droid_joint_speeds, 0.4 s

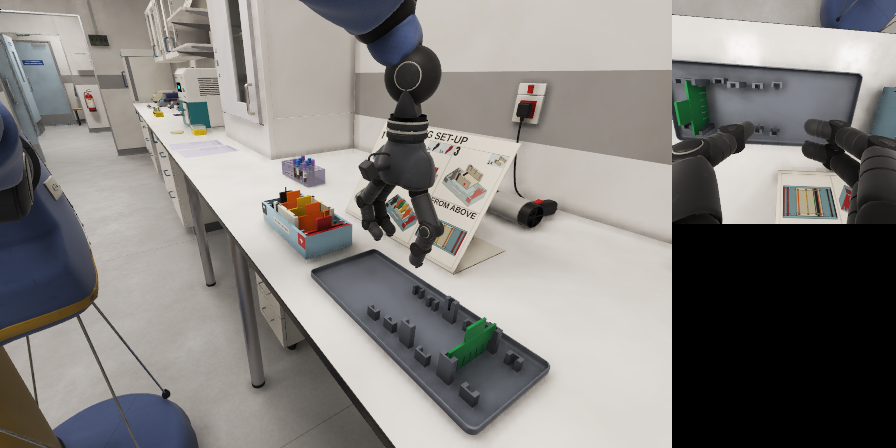R joints -10 126 5 108 -70 32 36, 595 -634 130, 0 2 -100, 12 99 2, 60, tips 0 -50 176, 15 33 161, -15 33 162. Torso joints 554. Base. Camera 199 -951 397, 58 70 -42, 77 -64 -1

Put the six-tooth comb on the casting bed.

[0.08, -0.02, -0.32, -0.28, 0.00, -0.02, -0.42, 0.81, 0.000, 0.035, -0.034, 0.000, -0.017, 0.000, 0.000, -0.023, 0.000, -0.002, 0.000, 0.000, 0.000]
